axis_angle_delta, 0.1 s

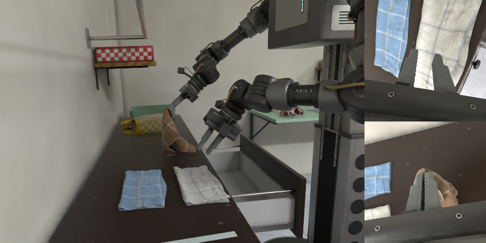R 563 -131 1007, 77 1 -64, 1 -100 0, 2. L 482 142 910, 56 -17 -81, -82 -1 -57, 24. Base. Camera 641 912 1162, -11 -97 -20, -99 12 -4

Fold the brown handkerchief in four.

right position: 2.0 0.0 -1.8; rotation: -0.18 -0.98 -0.03 0.2; gripper: 0.3
left position: 0.0 0.0 0.0
base: 0.0 0.0 0.0
